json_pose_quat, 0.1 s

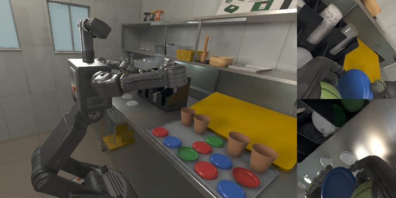R 433 -8 260, -18 98 -3, 10 -2 -99, 65, tips 15 -7 124, 15 100 125, 6 45 67, -10 41 59, -22 41 54. L 435 6 260, -1 -99 -15, -96 -3 26, 64, tips 15 8 124, 15 -99 126, 6 -44 68, -10 -40 60, -21 -40 55. Base. Camera -198 -904 512, 54 76 -36, 83 -55 6
{"right": {"position": [0.433, -0.008, 0.260], "rotation": [0.694, -0.712, -0.100, 0.029], "gripper": 0.065, "thumb": [0.015, -0.007, 0.124], "index": [0.015, 0.100, 0.125], "middle": [0.006, 0.045, 0.067], "ring": [-0.010, 0.041, 0.059], "little": [-0.022, 0.041, 0.054]}, "left": {"position": [0.435, 0.006, 0.260], "rotation": [0.520, 0.600, -0.465, 0.391], "gripper": 0.064, "thumb": [0.015, 0.008, 0.124], "index": [0.015, -0.099, 0.126], "middle": [0.006, -0.044, 0.068], "ring": [-0.010, -0.040, 0.060], "little": [-0.021, -0.040, 0.055]}, "base": [0.000, 0.000, 0.000]}

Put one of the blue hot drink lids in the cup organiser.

{"right": {"position": [0.433, -0.006, 0.260], "thumb": [0.015, -0.009, 0.124], "ring": [-0.010, 0.040, 0.059]}, "left": {"position": [0.435, 0.005, 0.259], "rotation": [0.520, 0.601, -0.465, 0.390], "gripper": 0.048, "thumb": [0.015, -0.001, 0.126], "index": [0.015, -0.092, 0.127], "middle": [0.006, -0.044, 0.067], "little": [-0.021, -0.040, 0.054]}}
